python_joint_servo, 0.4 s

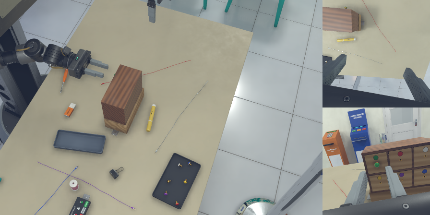R joints -15 -7 -44 111 32 -4 156, 453 2 149, 99 16 0, 16 -99 6, 36. L joints 128 6 -129 68 -74 48 145, 610 166 418, 0 0 -100, 0 100 0, 110. Torso joints 755. Camera 1050 -713 1388, -22 47 -86, 88 47 3
right.servo_j([-0.264, -0.124, -0.771, 1.941, 0.558, -0.075, 2.716])
right.gripper.move(0.036)
left.servo_j([2.237, 0.108, -2.259, 1.186, -1.296, 0.831, 2.527])
left.gripper.move(0.110)
torso.move(0.755)

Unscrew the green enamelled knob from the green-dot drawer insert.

right.servo_j([-0.238, -0.131, -0.764, 1.926, 0.560, -0.093, 2.763])
right.gripper.move(0.020)
left.servo_j([2.237, 0.108, -2.260, 1.183, -1.296, 0.832, 2.526])
